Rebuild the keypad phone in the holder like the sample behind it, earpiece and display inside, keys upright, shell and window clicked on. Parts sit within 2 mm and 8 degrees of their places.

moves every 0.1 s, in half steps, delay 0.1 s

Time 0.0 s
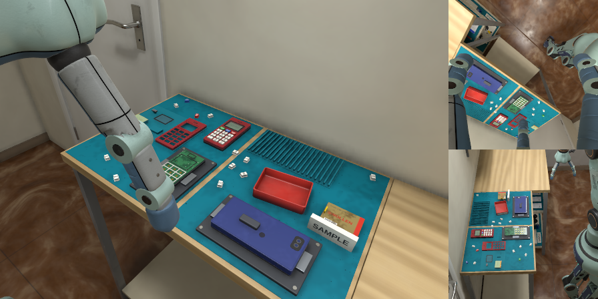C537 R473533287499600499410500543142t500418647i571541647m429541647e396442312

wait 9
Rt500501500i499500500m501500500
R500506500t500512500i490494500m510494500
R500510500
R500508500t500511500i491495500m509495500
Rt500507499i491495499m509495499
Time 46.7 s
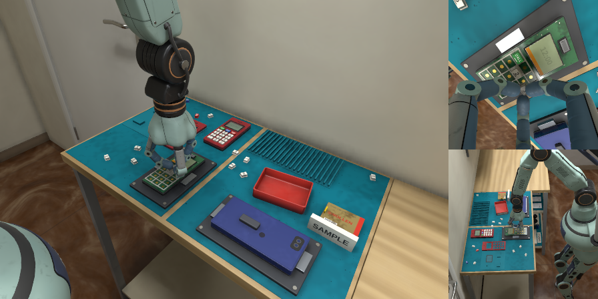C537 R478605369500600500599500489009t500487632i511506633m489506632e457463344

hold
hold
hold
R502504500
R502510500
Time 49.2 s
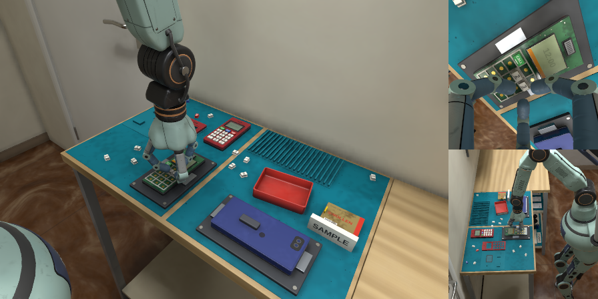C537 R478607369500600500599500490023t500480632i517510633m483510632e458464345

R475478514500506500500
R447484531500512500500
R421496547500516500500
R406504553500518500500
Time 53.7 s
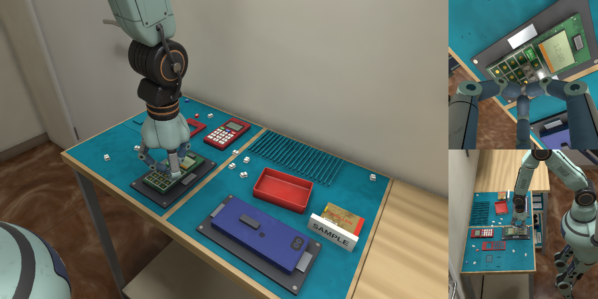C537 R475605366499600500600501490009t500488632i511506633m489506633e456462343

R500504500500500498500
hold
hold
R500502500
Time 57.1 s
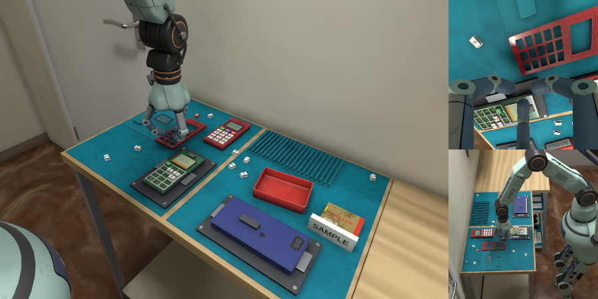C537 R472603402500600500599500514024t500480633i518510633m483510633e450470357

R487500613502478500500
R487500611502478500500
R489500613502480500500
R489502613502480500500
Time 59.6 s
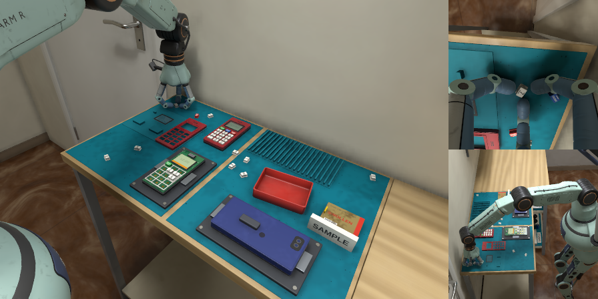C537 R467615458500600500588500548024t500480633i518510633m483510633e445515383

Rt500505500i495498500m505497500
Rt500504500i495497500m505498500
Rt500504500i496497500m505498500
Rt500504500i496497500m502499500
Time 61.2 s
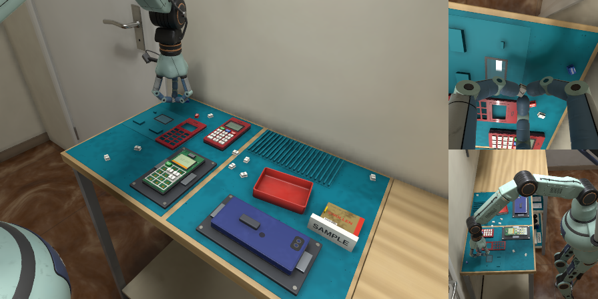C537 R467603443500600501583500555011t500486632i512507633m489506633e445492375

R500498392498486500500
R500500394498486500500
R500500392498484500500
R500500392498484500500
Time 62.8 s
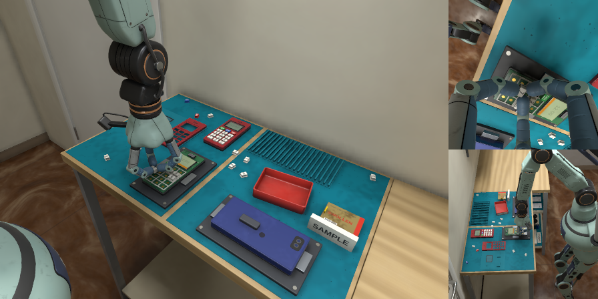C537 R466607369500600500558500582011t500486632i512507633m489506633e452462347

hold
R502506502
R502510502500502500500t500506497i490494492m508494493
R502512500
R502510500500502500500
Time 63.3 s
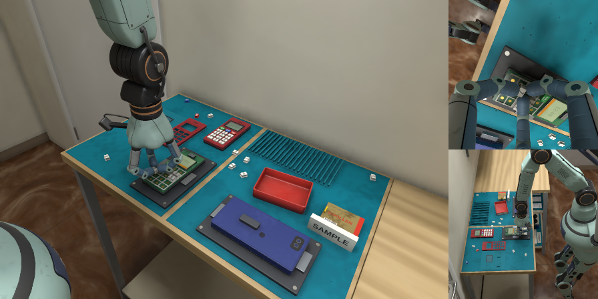C537 R467608370500600500558500581011t500486632i512507633m489506633e452463348

R502508500
Rt500505497i493496494m506496495
Rt500502499i497499498m502499498
Rt500499500i501501500m499501500
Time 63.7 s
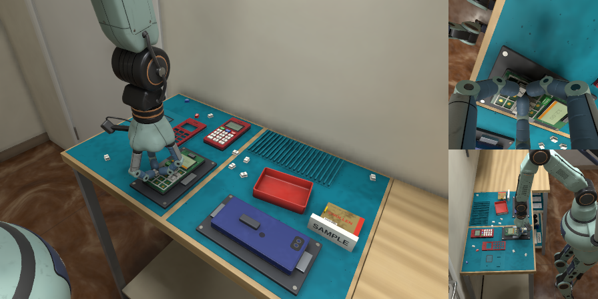C537 R467609370500600500559500581011t500485633i512507633m489506633e453464349

Rt500496500i503502500m497502500
hold
Ri504502500m497502500
Rt500499500i502501500
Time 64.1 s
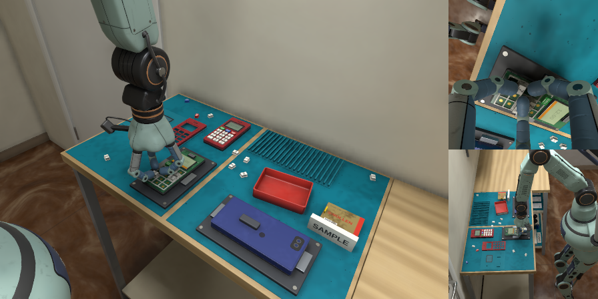C537 R467609370500600500559500581017t500482633i513508633m486507633e453464349

Rt500501500
Rt500498500i502501500m497502500
R500496500
R500492500t500498500m498501500
hold
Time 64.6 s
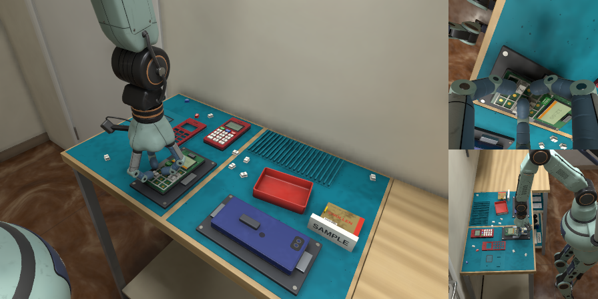C537 R467609370500600500559500581023t500480633i516510633m483510633e453464348

hold
R500500500
hold
R500498500
R500490500
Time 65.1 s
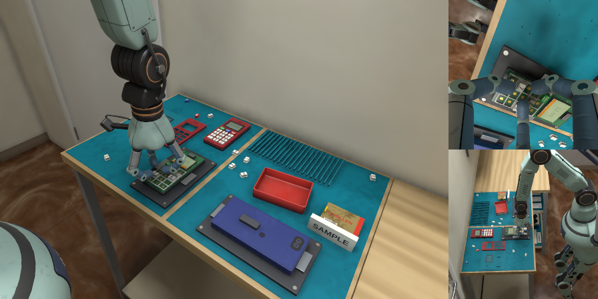C537 R467608370500600500559500581024t500480633i517510633m483510633e453463348

R500480502t500495500i505503500m495503500
R499470512t500487502i516509506m485509506
R497464528t500483510i519510513m482510513
R496470558500498500500t500482513i516509512m485509512
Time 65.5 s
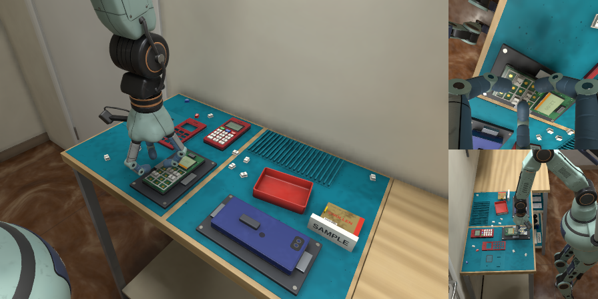C537 R467603371500600500559500581041t500472634i525515636m475514636e451460345

R496482586500496500500i509505508m491506508
R496492606500496502500
R495498614502496502500
R495500618502496500500
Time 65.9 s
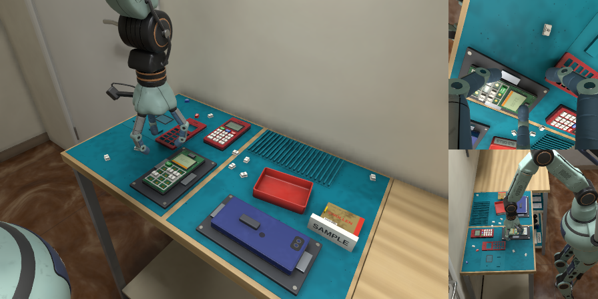C537 R466599391500600500557501582071t500458647i538522647m462522646e447462349

R495500618502494500500t500498500
R495502620500494500500
R495502620502496500500
R495502620502496500500
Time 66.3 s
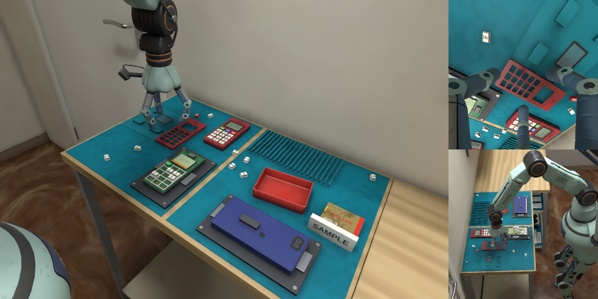C537 R465599417500600499554501584072t500456646i538522647m462522646e445472361

R495500618502494500500
R495500620502494500500
R495502618502496500500
R495504616502496500500
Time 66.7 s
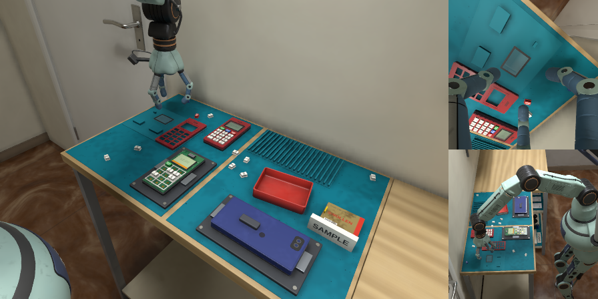C537 R464599443500600499550501586072t500456646i538522647m462522646e444487373

R496508608502496500500
R496520586504496498500
R498530558
R501530530
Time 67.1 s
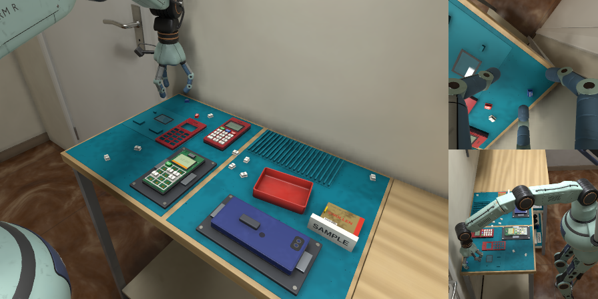C537 R463602464500600499548501588072t500456646i538522647m462522646e442512383

R501524512
R502512504
hold
hold
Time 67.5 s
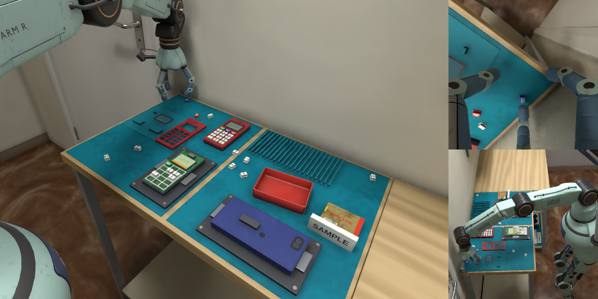C537 R463607466500600500548500588072t500456646i538522647m462522646e442522385

hold
R502508500
R502514500
R502516500
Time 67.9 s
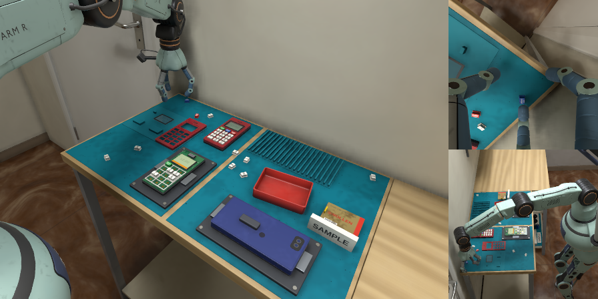C537 R463608466500600500548500588072t500456646i538522647m462522646e442522385

R502512500500498500500
R502510500
R502508498
R497506494
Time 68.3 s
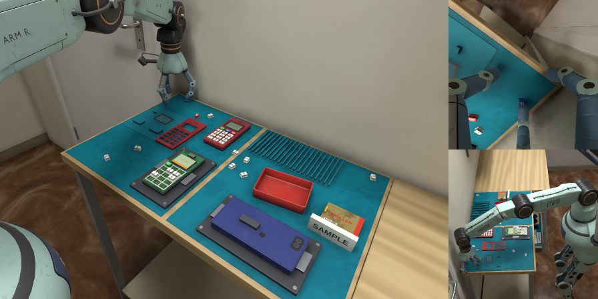C537 R464610467500600500547499588072t500456646i538522647m463522646e442525385

R493504489m499500501
R489504487
R489504487m499499501
R491504487m499499501
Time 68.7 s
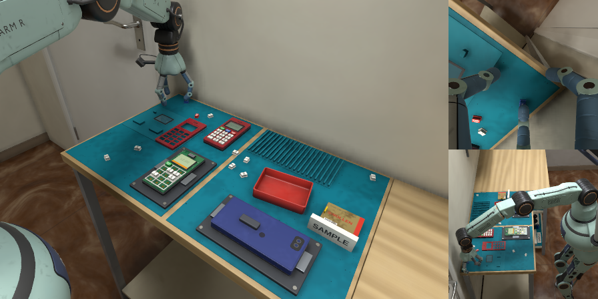C537 R462610464501600501547499588072t500456646i538522647m462523646e442520385

R493504487
R493504489
R493506491
R495506493
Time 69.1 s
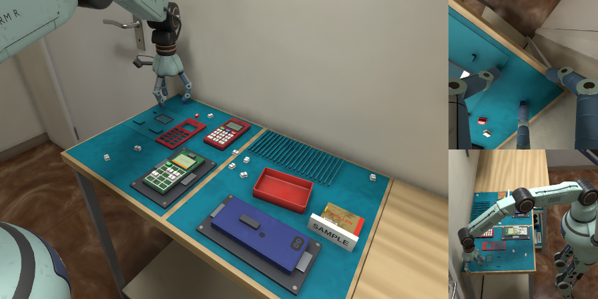C537 R461610462501600501547499588072t500456646i538522647m462522647e441515384

R496504496
hold
hold
R498502498m500498500
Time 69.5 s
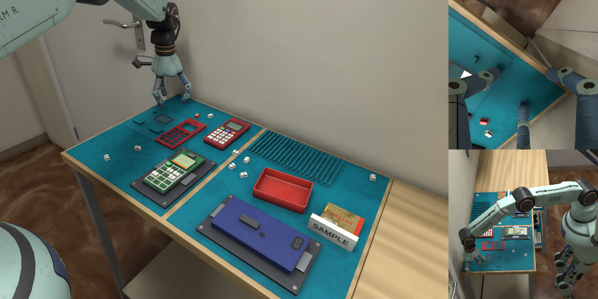C537 R461610462501600501547499588072t500456646i538522647m462523647e441513384

R498496498
R498488500
R500482500m501500500
R500484500
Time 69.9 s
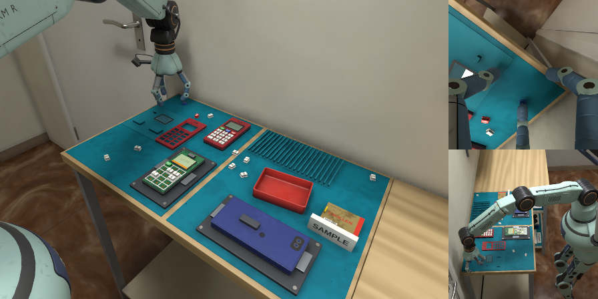C537 R460608461500600500547500588072t500456646i538522647m461521647e441512384

R500488500m501501500
hold
hold
R500500500
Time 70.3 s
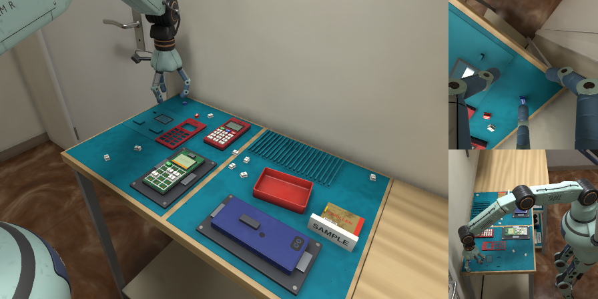C537 R460606461500600500547500588072t500456646i538522647m462522647e441511383

hold
R498500500t500504496i495497493m505497493
R497500494500502500500t500510492i490494486m510494486
R495500485500506500500t500512487i490495487m510494487
R496500478500508500500t500511490i491495492m509495492
R499498474500512500500t500508494i491495497m509495497
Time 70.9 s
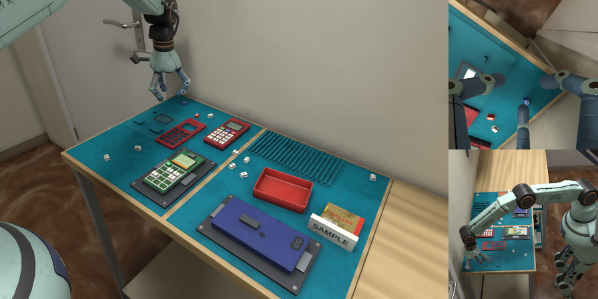C537 R460606459500600500550500587049t500467637i528516634m472516634e441508383

R504500476498514502500i491495499m506496499
R508500481498514502500t500503499i495497500m505497500
R513500487500516500500t500504499i496497500m504497500
R518500496500516500500t500506500
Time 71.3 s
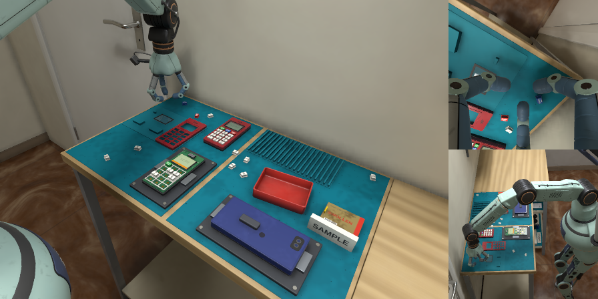C537 R461606454500600500558500581033t500473633i519511633m480512633e442503381

R524500504500516500500t500503499i499499499m501499499
R529502511500514500500t500504498i496498497m504498497
R533500517500514500500t500500499i498499499m502499499
R536502522500514500500t500502499i495498498m505498498
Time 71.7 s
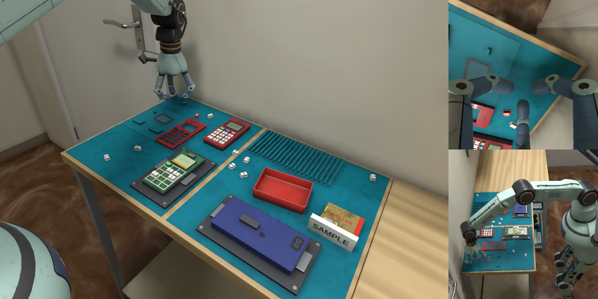C537 R466606456500600500567500574024t500478631i517509631m483510631e444505381

R534510523500512500500t500501502i501501502m499501502
R528520523500508500500t500502500i498499500m502499500
R517522516t500501501i503501502m498501502
R507518507500502498500i502501501
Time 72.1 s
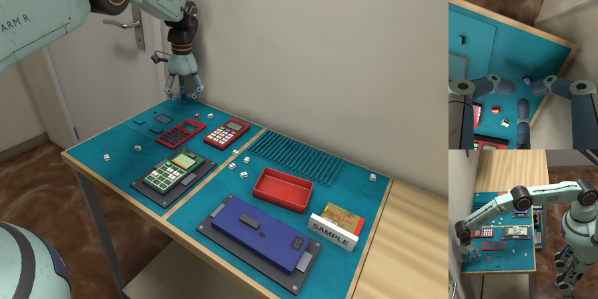C537 R473609461499600500573501568021t500480632i515509632m485509632e447517383

R502510502m498501501
hold
hold
R500508500
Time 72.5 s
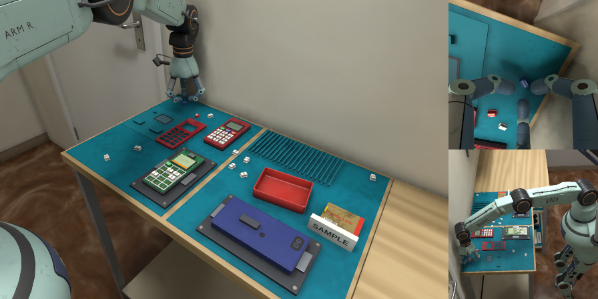C537 R473611461500600500574500568024t500480632i517510633m483510633e447521383

R500518500500502500500
R498520502
R498516502
R498510500
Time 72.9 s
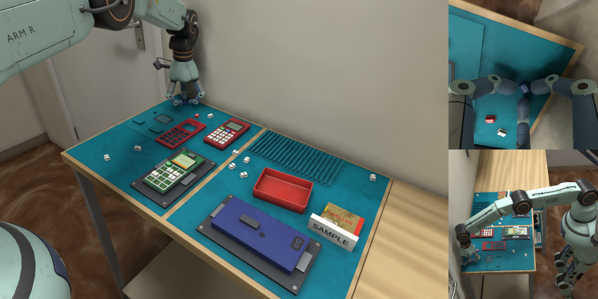C537 R473614461500600500574500567024t500480632i517510633m483510633e447523384

R500506500502502500500t500505500i496498500m505497500
R500504500
Rt500505500i496497500
Rt500504500i496497500m505497500
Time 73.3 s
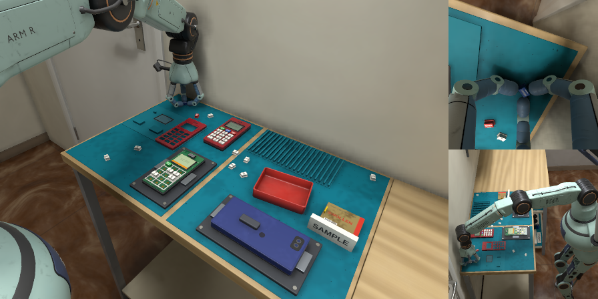C537 R473615461500600501575500566016t500484632i514508633m486508633e447523384

Rt500504500i496497500m505497500
Rt500504500i495498500
Rt500501499i497499498m503498498
Rt500503496i494497494m506496494
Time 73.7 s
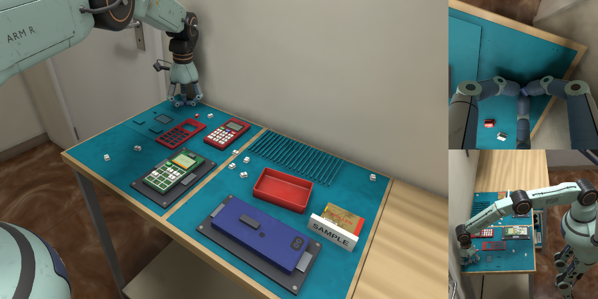C537 R473615461500600501575499566011t500486634i512507634m489507634e447523384

Rt500506495i491495492m509494491
hold
R500498502t500505496i493496495m508496494
R500490500
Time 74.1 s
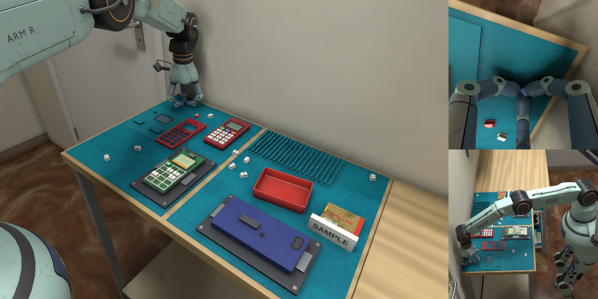C537 R473615461500600500575500566011t500486633i512507632m489506633e447523384

R500480498500498500500t500506496i492496495
R501468492500494500500m509496494
R502460480500484500500
R502456456500466500500i492495494m509496493
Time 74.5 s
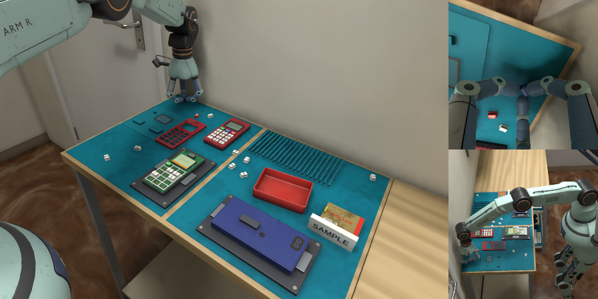C537 R473610460500600501572499569011t500486632i512507633m489506633e447519383

R503462432498446500500m509495493
R504474412498432500500i491495494
R506486400500422500500
R504494396500420500500
